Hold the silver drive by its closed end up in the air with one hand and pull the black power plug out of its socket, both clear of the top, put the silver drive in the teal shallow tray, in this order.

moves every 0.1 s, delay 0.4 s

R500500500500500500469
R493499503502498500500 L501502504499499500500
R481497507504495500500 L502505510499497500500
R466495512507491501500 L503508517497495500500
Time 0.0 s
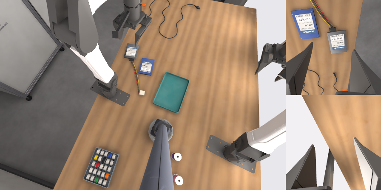C567 R630628325498600499412499547075 L484617363500600499411501546075

R451493517509488501500 L504510524497493500500
R443493520511485501500 L504512528497492501500
R439494521511484501500 L503513529496492501500
R439495520511484502500 L502513529496492501500
R438494520511484502500 L502513530495491501500
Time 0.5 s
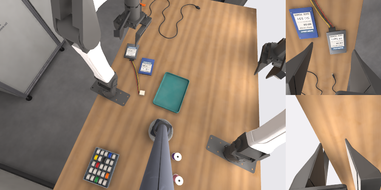C567 R621628329497600504408496538044 L484620367499600496410501543075

R438492520512484502500 L501513529495491501500
R438490522512484501500 L501513528495491501500
R438493522512484501500 L500513526495492502500
R438497522510483502500 L501514525495492502500
R438499524510483501500 L502518525495492501500
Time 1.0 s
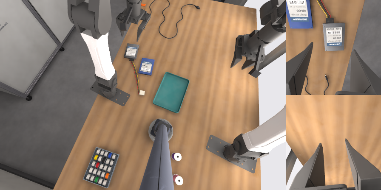C567 R596626338493598518402490514044 L485625378498599489405501532075

R438499526510483501500 L502522525496492501500
R439500526511482500500 L502526521496493501500
R440499524511483500500 L502529515496493501500
R440498523511483500500 L501528508
R439497524510483500500 L500525504498496500500
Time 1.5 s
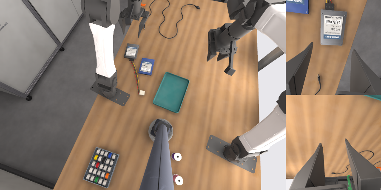C567 R573625346486595529401488491044 L485631387497598483403501523075

R444496522509484500500 L499519499
R453497518508487500500 L499514497499498500500
R469499512506491500500 L499510497
R482500507
hold
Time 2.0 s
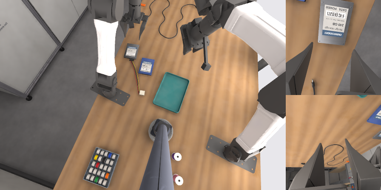C567 R545623356476589539407491464044 L485641392497598480401500517075

hold
R496502505501498500500 L500503499
R486501508503495500500 L500508499498498499500
R472500511505491501500 L500514499497497499500
R459499516507486502500 L500519500496496499500
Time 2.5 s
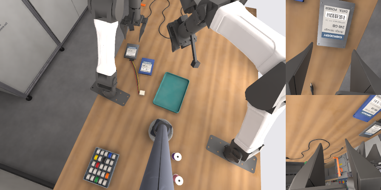C567 R538623358473587541410492457044 L485643391496598479401500517075

R450499519508483502500 L499523500496495499500
R447500520508482501500 L499522499
R448501517508482501500 L500519498
R456502513506484500500 L500515498498498500500
R465503509505487500500 L499512498
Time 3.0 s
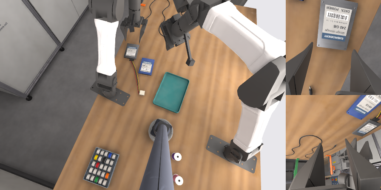C567 R527622362466584542417494445044 L485647392498597477401502514075

R478504504 L500509498
R488505500500495499500
hold
hold
L500509498498498499500
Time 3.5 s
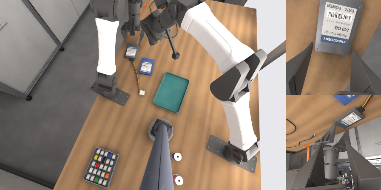C567 R511621368457579544428500430044 L485652391499597476401502513075

L500513498
L500514497
L500512498
hold
hold
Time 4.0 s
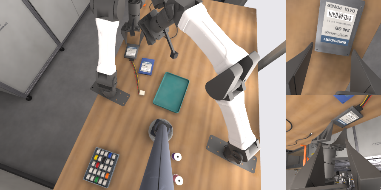C567 R510621369456579543430500429044 L485653391500597476401503512075

L500507498499499500460
L500507498499499500460
L499507498499499500490
L499507498499499500490
L500500499499498500490
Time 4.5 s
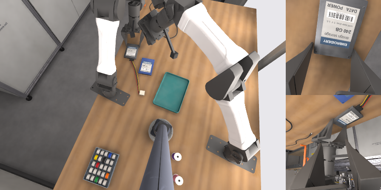C567 R510621369456579543430500429044 L486654391500597476401503512069

L500488500500498500500
L500477501501494499500
L500468501501489499500
L501467501501483499500
L500473499500480499500
L500480497498479499500
L500483497498478499500
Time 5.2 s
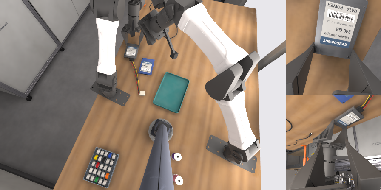C567 R510621369456579543430500429044 L485651391501597475400503507069

L500484497498478499500
L500484497498478499500
L500485495497478500500
L499486494497478500500
L499486494497478499500
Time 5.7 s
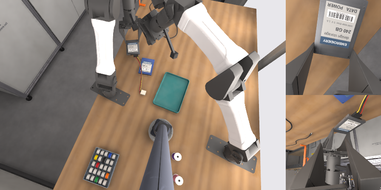C567 R510621369456579543430500429044 L485644390508596474402503478069

L499486494497478499500
L500485495497478499500
L500485496497478499500
L500487497498480499500
L500489497499483498500
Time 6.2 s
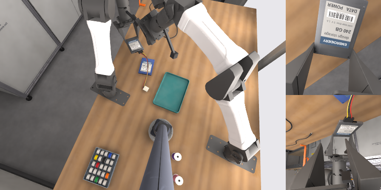C567 R510621369456579543430500429044 L485639390516596476413501450069

L501492498499488498500
hold
hold
hold
hold
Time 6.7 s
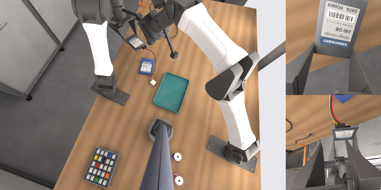C567 R510621369456579543430500429044 L484636389522595478429500430069

hold
hold
R496505500501500503500
R494506502503501507500
R492512501505502511500
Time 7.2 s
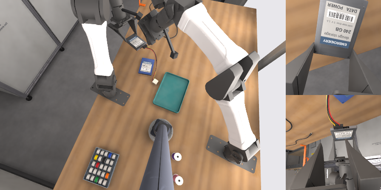C567 R510621369456579543430500429044 L485636389522595478430500429069

R490512502507502514500
R488513503508502515500
R486515505507502514500
R485518507
R486518508
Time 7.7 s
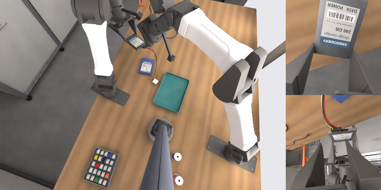C567 R507627370451573547428496430044 L485636389522595478430500429069

R488511509
R491514507
R493514504
hold
hold
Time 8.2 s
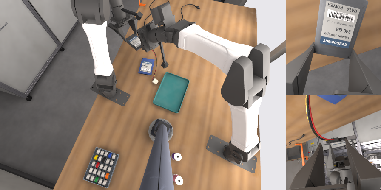C567 R502632373443563553428492431044 L485636389522595478430500429069

hold
R495504501500500500460
R495504501500500500460
R496504501500500500460
hold
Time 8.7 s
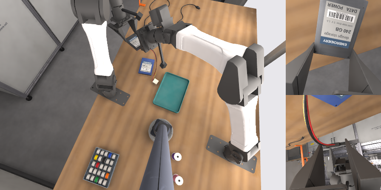C567 R501635373443564552428492431044 L485636390522595478430500429069

R497504499499500500500 L500496500501498499500
R505510493495500497500 L495500510505498502500
R514518486491501494500 L488505521509498505500
R520526479487502491500 L482507531513497508500
R525533471483502489500 L478509539517496510500
R530538465480502487500 L473511546520495512500
R535542460477502485500 L469512553522494513500
R537544457476502484500 L466513557524494514500
R539545455475503483500 L464513560526494515500
R541545453474503482500 L462513562527493516500
R534533465480502487500 L473505547520494511500
R520516482489502493500 L489499527
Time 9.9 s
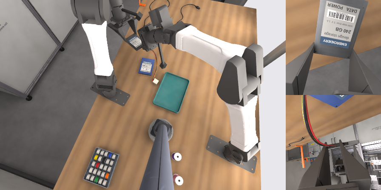C567 R503636373445566552427493432023 L484637391520596480430500429069

hold
hold
hold
hold
hold
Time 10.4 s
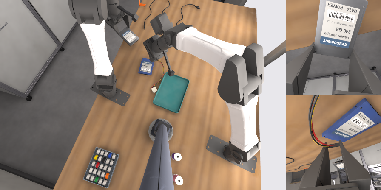C567 R513647362457583536425489435023 L474640406507600503433507426069

R493504501500502500500 L505500500499501499500
R482505503502503501500 L510501497496503498500
R471505506504505501500 L516500494494505497500
R462504505505506502500 L521499493493507497500
R456503504506506502500 L524498493493508497500
R455503504506507503500 L524497493492508496500
R455505503505507502500 L524497494492508496500
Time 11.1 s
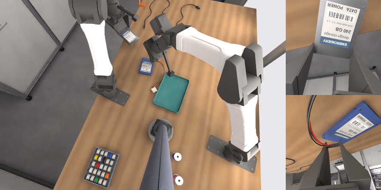C567 R510648362458583537423489437023 L475641405508600501432506427069

R458508503505507502500 L523497494493508496500
R464512503504505502500 L521497494494507497500
R472516503503504501500 L519498494494506497500
R482519501 L515498495495505498500
R491520500 L511499497
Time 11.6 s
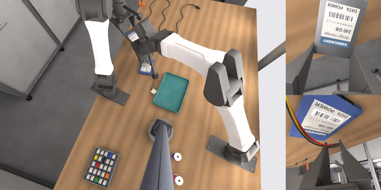C567 R495648363459579546418491443023 L483640402511599491426502433069

R496514500500501500500 L508499498498502498500
hold
hold
hold
R500506500499500499510
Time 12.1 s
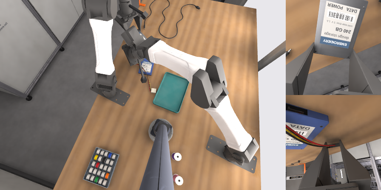C567 R485653364460576552416492447023 L489639400512598483421499439069

R501498500500500500500
R505487498500501500500
R512475496500502500500
R527462494500504500500
R542452497501507501500
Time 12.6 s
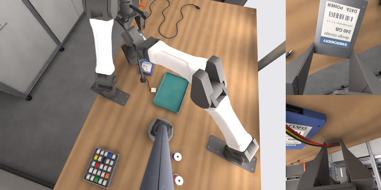C567 R485653364460576552416492447033 L490639400513598483421500439069

R553452503502509502500
R560459507503511502500
R563470508502512501500
R565479507501513501500 L504500497499502499500
R566485508500513500500 L509499488500505499500
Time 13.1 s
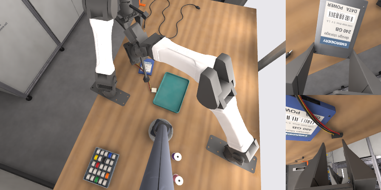C567 R491646362462577552414492449033 L490639400513598483421500439069

R567487509501514500500 L514498477501509499500
R568487510501515501500 L523497462501515499500
R569488510502515501500 L529495453501519500500
R569488511502515501500 L534494449502522500500
R567489510502514501500 L535494447502523500500
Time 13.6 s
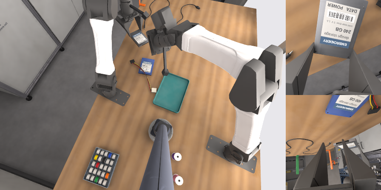C567 R520634366471576559407492465033 L491640399513598483419500441069

R567491509501514501500 L535495446501522500500
R567493507501514501500 L536496444500522499500
R568494505501514500500 L536497442500522499500
R568494502502514500500 L536497442500522499500
R568495501502515500500 L537499443499522500500
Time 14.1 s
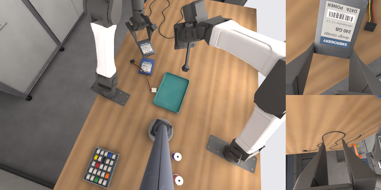C567 R548631370484576564402492485033 L504639380508598481406501465069

R567495499502515501500 L538502445499522500500
R566497498501515501500 L536502444498522501500
R564498497501515500500 L535502443498522501500
R555499497501513500500 L536502442498522501500
R543499498501510500500 L536503443499521501500
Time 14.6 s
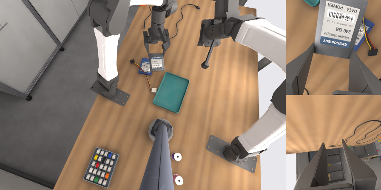C567 R577630372498575566401492506033 L520639357501598479400501497069

R527497499 L532508451499518500500
L526514463499514499500
L514519477499508500500
L506519487499504501500
L501514493
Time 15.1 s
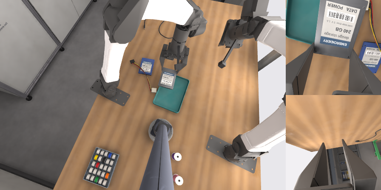C567 R600631371510576564403492524033 L535640334494598479404500529069

hold
hold
hold
L498510498498500502500
L499517499497500502500
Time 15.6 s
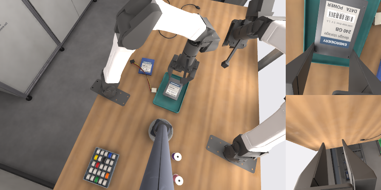C567 R602631371511576564404492526033 L540646327493598480408501539069

L499520498496500502500
L499520497495500502500
L498516498
L498513499496500501500
hold
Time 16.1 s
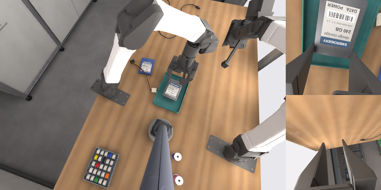C567 R602631371511576564404492526033 L540649327492597479408501539069

hold
hold
R501497500501500500540 L499504500500500501510
R501497500501500500540 L500500501500500500500
R500497500501500500528 L501491502500500499500
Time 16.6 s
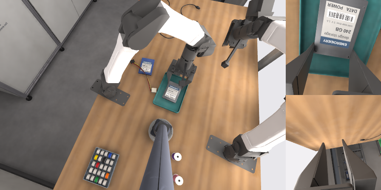C567 R602631371511576564404492526033 L540653327492596475408502539069

L502482502
L503469505501500498500
L506460508
L506457513501500498500
R501497500 L506462517500500500500
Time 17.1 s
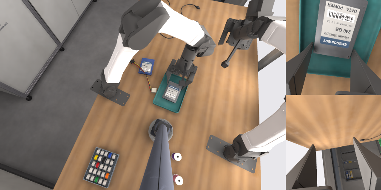C567 R602631371511576564404492526075 L539652327491596475408502539075

L506468517
L506477515
L503488509
L501496506
hold
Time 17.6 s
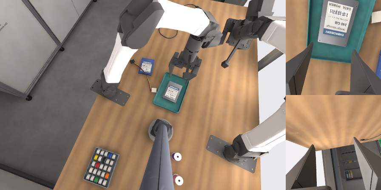C567 R602631371511576564404492526075 L541638330492596475408502538075

hold
hold
hold
hold
hold
